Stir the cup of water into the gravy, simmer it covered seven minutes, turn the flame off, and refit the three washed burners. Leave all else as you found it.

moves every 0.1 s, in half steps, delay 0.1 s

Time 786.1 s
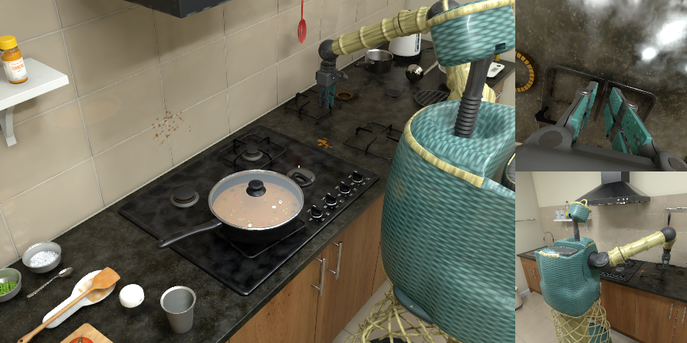C535 R570763744500600500434500425012e655650680

R499498498
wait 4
R498480497
R493460491
R472450464
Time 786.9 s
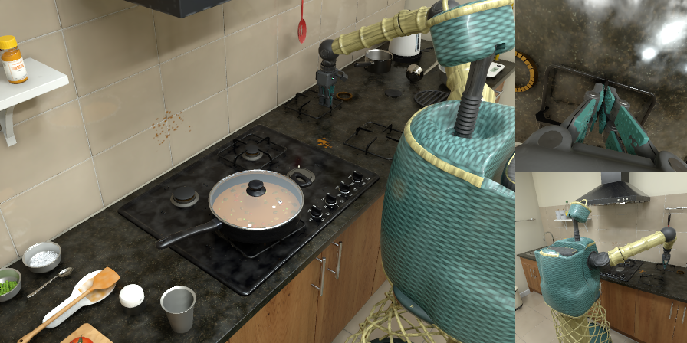C535 R570762744500600499434500425006e656650680

R448452434
R428456409e475456481
R420456398e470458481
R419458393e461456480
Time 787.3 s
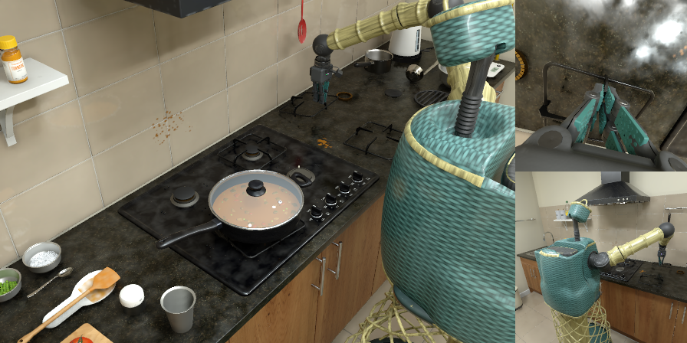C535 R561752732500600500434500425006e653641676

R420460395e454456477
R419462393e452458477
R417462395e447460475
R419462393498500501500e442460472
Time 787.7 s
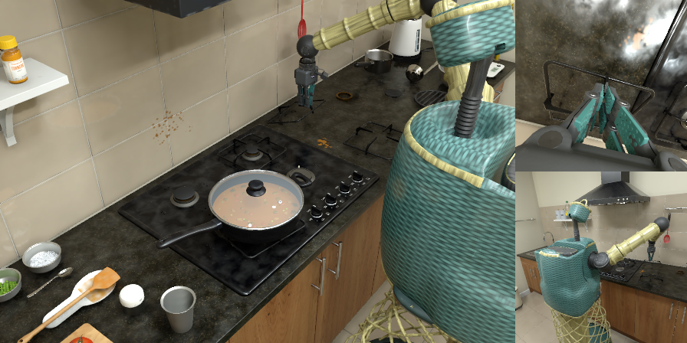C535 R546745713500600500434501425006e643632671

R415462391e442466472
R413464393e438470470
R416466393e437472468
R428470404e443476469
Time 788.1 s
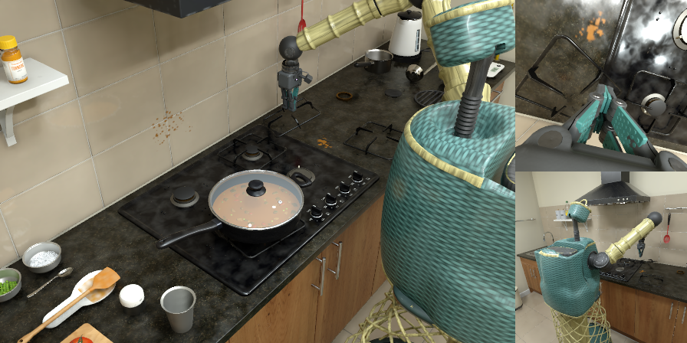C535 R526736687500600501434501425000e629623664

R457482445
R488496484
hold
R501500502500500500500
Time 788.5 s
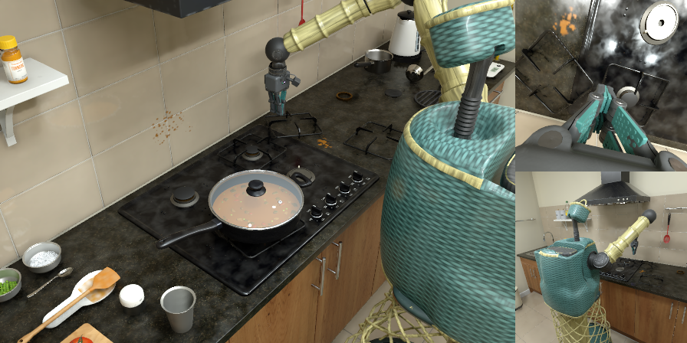C535 R516732674500600500434500425000e621619660

hold
hold
hold
hold
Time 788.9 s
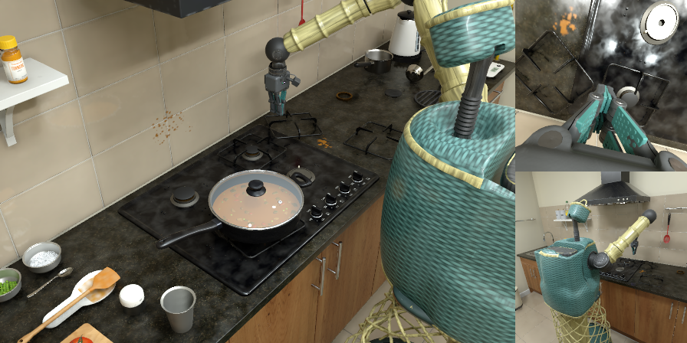C535 R516732674500600500434501425000e621619659

hold
hold
hold
R507508512500498500540
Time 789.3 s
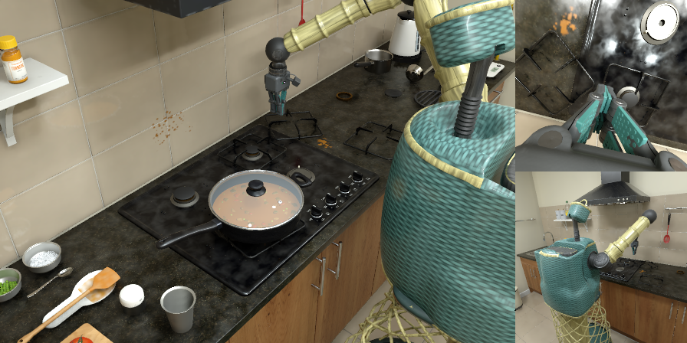C535 R516732675500600500434500425000e621619660

R516518530500496500540
R526532553500494500540
R536542571500494500540e529538533
R545552587500492500540e534550540
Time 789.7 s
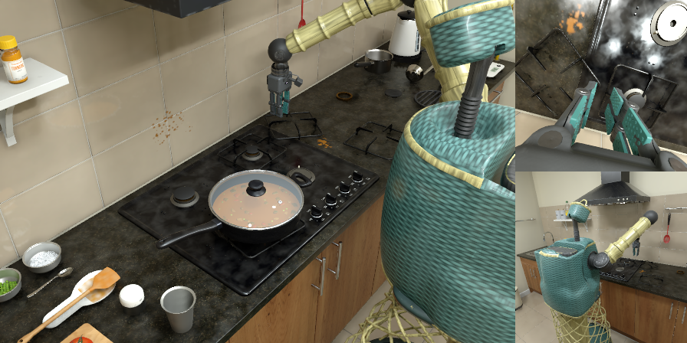C535 R519736681500600500436500423037e623622662

R548556594500490500540e535552538
R546552588500490500540
R540544573501492502522
R528532552501494502500
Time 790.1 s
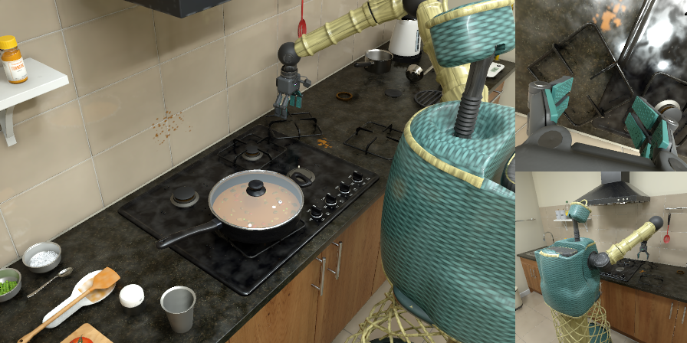C535 R529747700500600499441500419104e630633670

R517520535
R508508517502498499500
hold
R499498498
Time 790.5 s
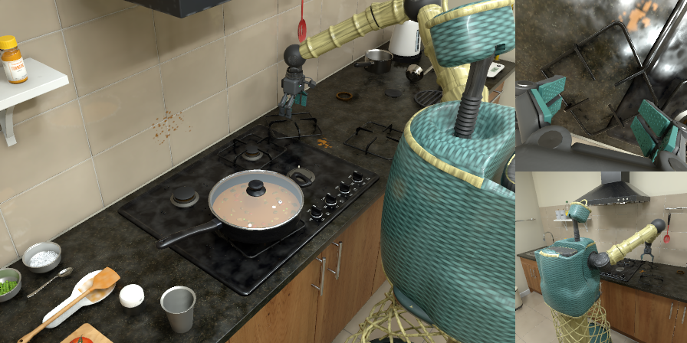C535 R533753709500600499444499417111e632637673

hold
hold
hold
hold
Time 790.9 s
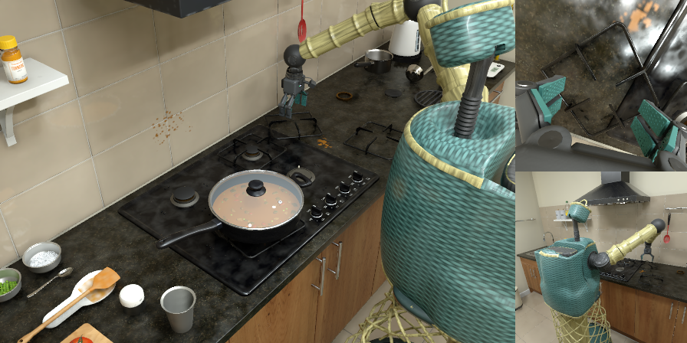C535 R533753709500600500444500417111e632637673

hold
hold
hold
R503500500
hold
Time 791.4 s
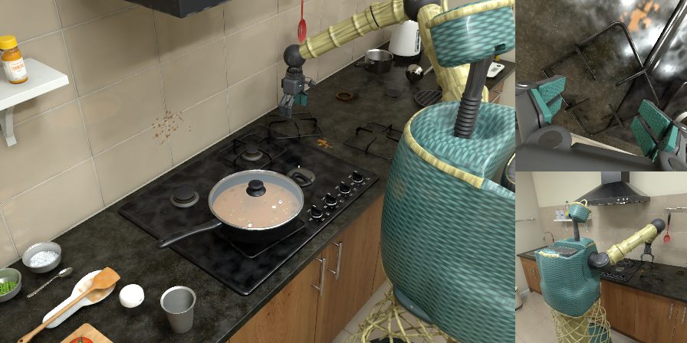C535 R533753709500600500444500417111e632637673

hold
R499498498
hold
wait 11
R500510497500498503472e511512507
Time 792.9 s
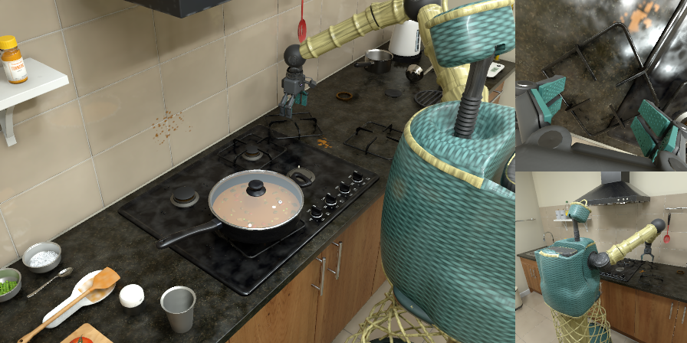C535 R533753709500600500444500417111e632637673

R499522496498496507500
R501530494498496507500
R501530494498496507500
R499526496
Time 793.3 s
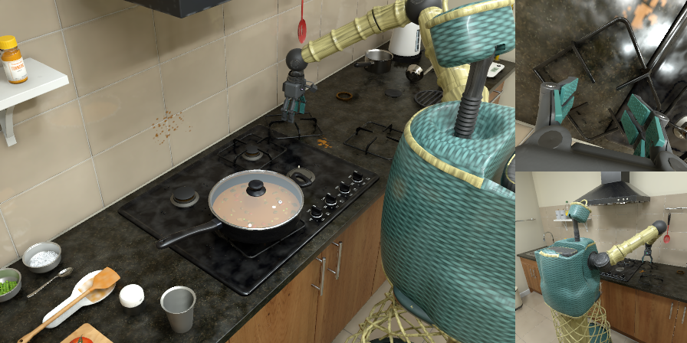C535 R534758708496600499446497416083e634640675

R500520497
R499512498
hold
hold
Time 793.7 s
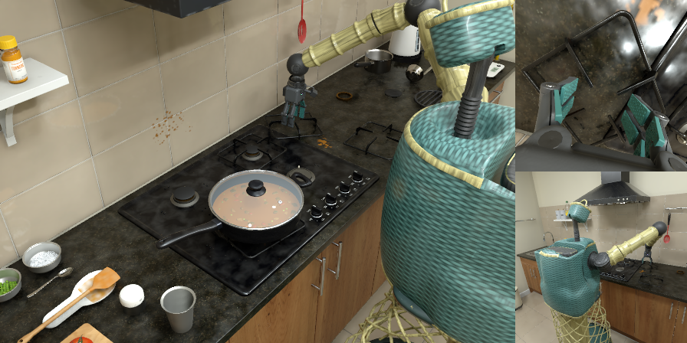C535 R533761708495600498447496415083e634642676

R502496499501500502460
R502498499501500502460
R500498500500500500460
R499500498500500500460
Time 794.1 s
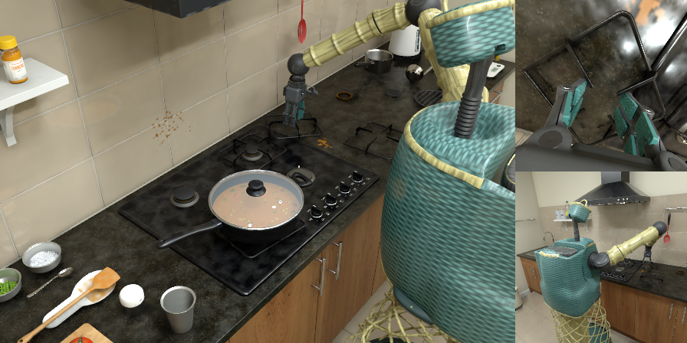C535 R534761708494600499447496415058e634642675

R499500498500500500490
R499500498502500499490
R499500498500500500490
hold
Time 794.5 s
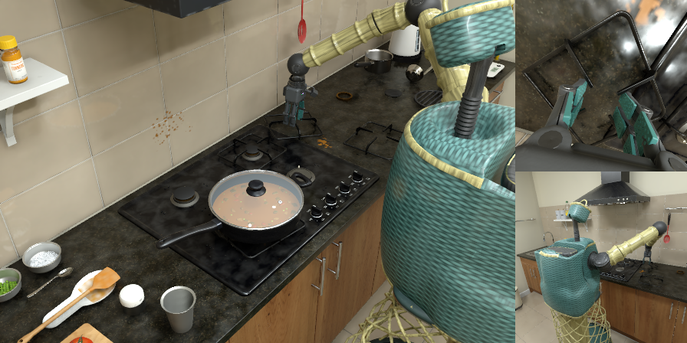C535 R534761708494600499447496415056e634642675

hold
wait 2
R500482500
R498464497e509486495
R482444481500498500500e500478490
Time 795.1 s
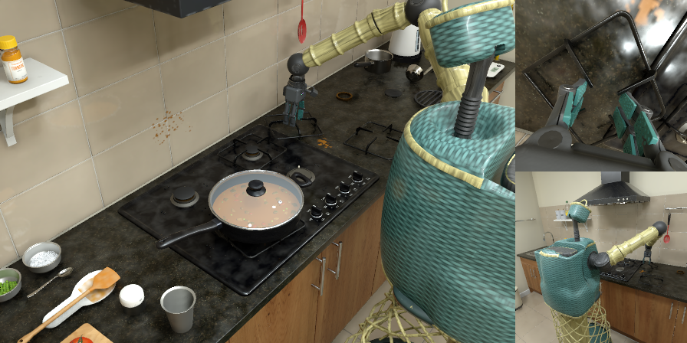C535 R534760708494600498447496415056e634641675

R464436457502494499500e485470484
R441446432502490499500e461468480
R424462412500486497500e442472477
R418474405500484497500e429478474
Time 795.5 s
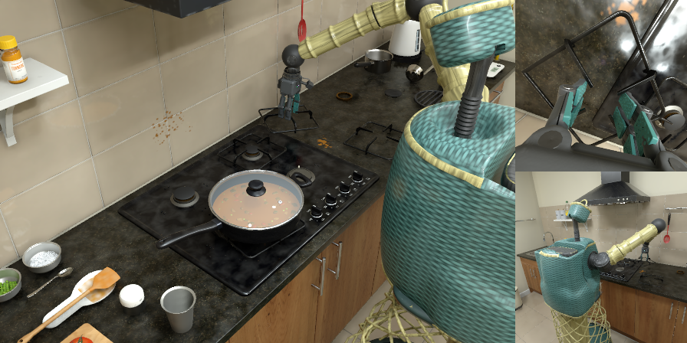C535 R526749700495600499450496413056e631636672

R416474403500484500500e429480471
R418472405500484500500e431482470
R418470405500484500500e430484469
R418472405500486500500e427486466
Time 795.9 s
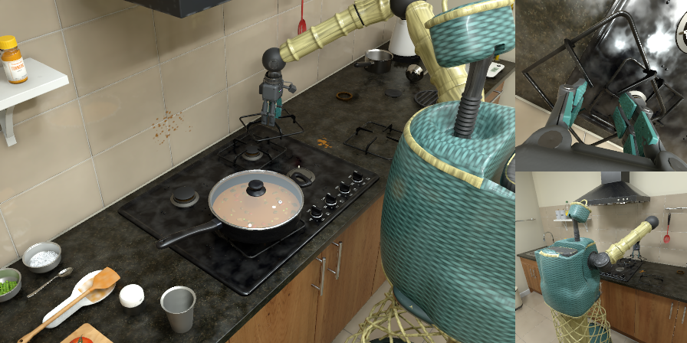C535 R509744679497600499461498408056e616631666

R418476405500486500500e426488464
R418480405500484500500e424492461
R416486403500484500500e421500460
R416498403500484500500e420508459
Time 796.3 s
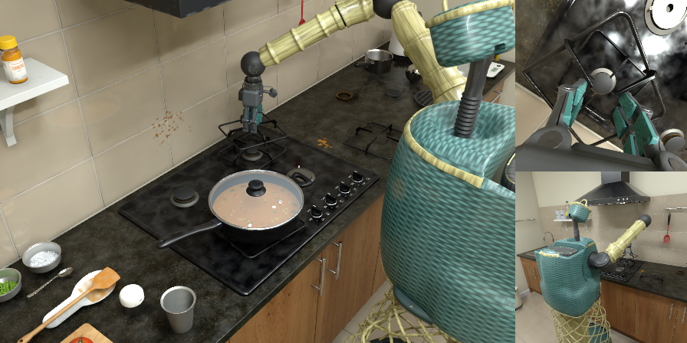C535 R491739659498600499472498404056e599628658

R418504405500484500500e417512456
R418512405500486500500e416518454
R418518405500486500500e415524453
R419522406501484502500e414528448
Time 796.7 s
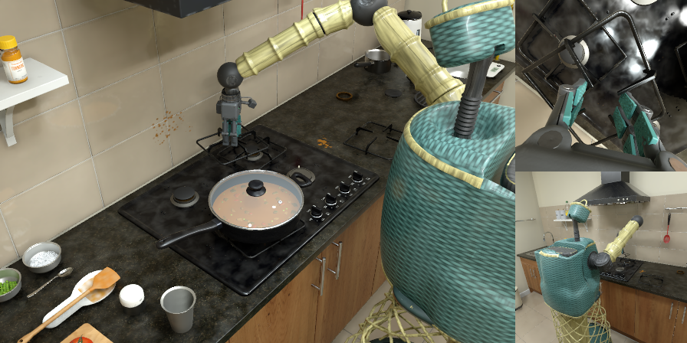C535 R472740638499600498483498402056e581631648

R419524406501484502500e417532446
R419524406500486500500e417536443
R419522406500484500500e419540439
R420524408501484502500e424540435
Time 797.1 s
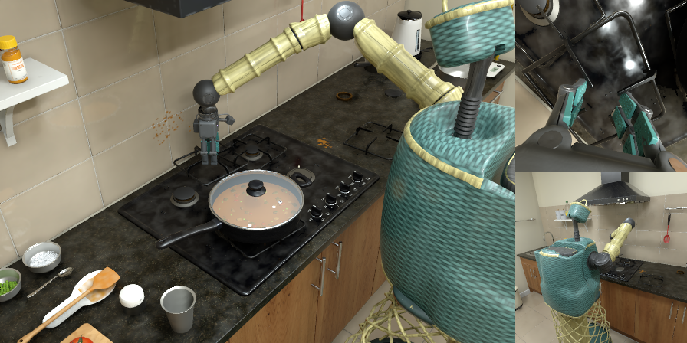C535 R454746618500600499494499400056e562638636

R424522412501486502500e429544436
R436520428501490502500e441540444
R454522447501492502500
R475524471
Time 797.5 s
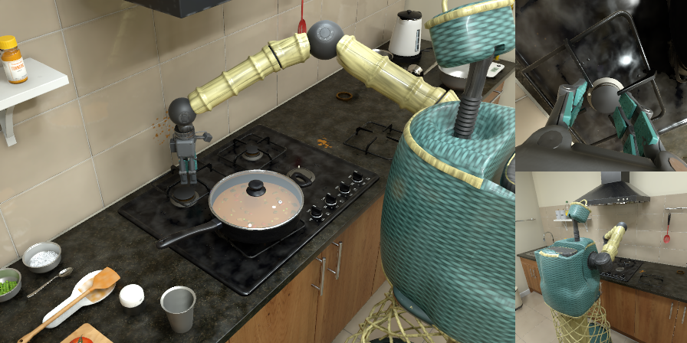C535 R438751600500600499504499400056e547648623

R491526489500498500500
R498514501
hold
R501498502
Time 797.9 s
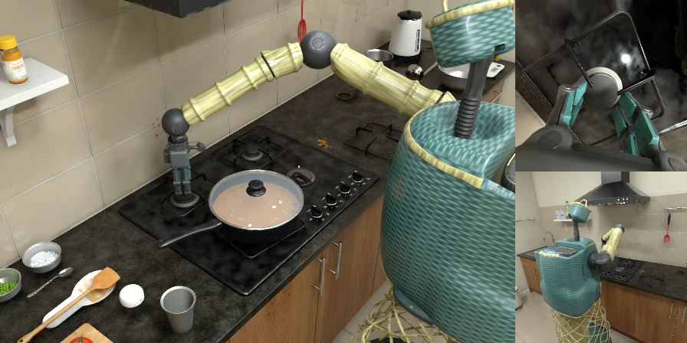C535 R435756595500600499507499400056e543652619

hold
hold
hold
hold
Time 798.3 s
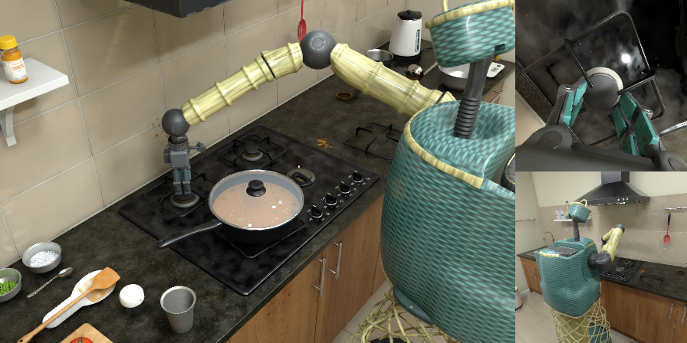C535 R435756596500600499507499400056e543652619

hold
hold
hold
R501496502
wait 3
R502504499501500502500
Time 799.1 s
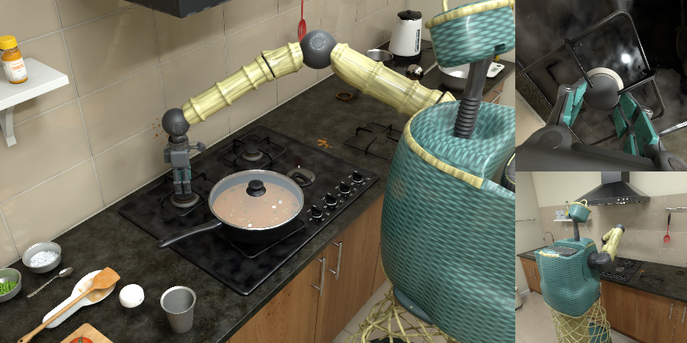C535 R435756596500600499507499400056e543652619

R502512499
R502514499
R500512500
R500510500
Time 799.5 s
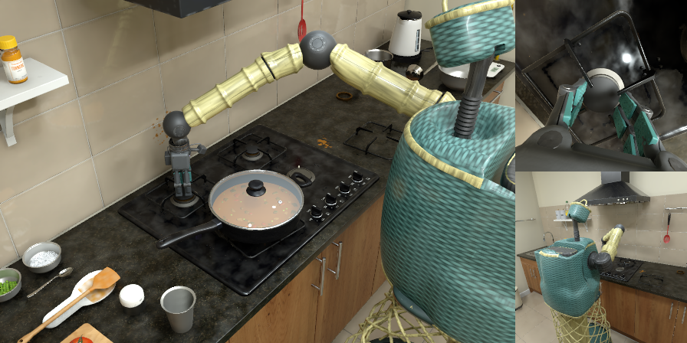C535 R435758596500600500507500400056e543653619

R500508500
R500506500
hold
hold
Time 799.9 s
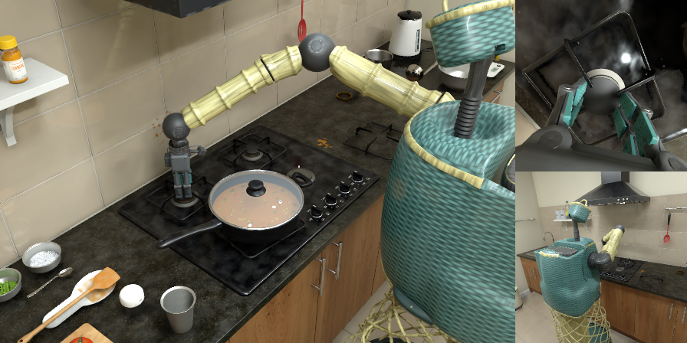C535 R435760596501600499506499400056e542655619

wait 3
R502502499
hold
hold
R502502499502500503518
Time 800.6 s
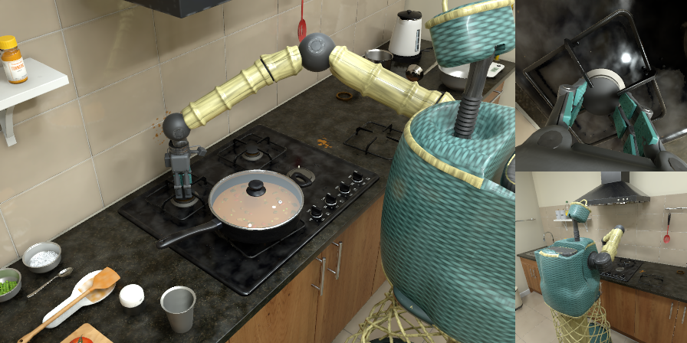C535 R435761596500600499506499400056e542655619

hold
R500500500501498502500
hold
R500498500
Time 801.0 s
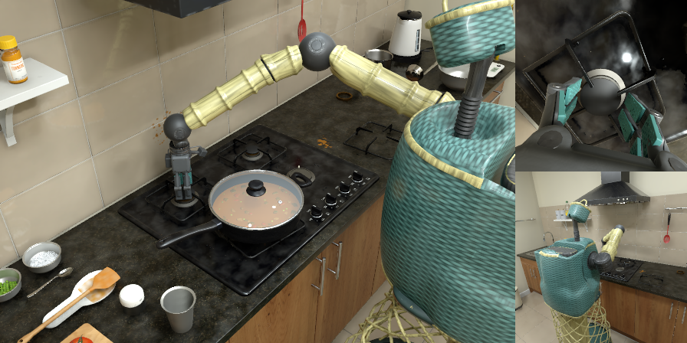C535 R435761596500600499507499400074e542654619

hold
hold
hold
R501482502
R506466508500502500522e514482512
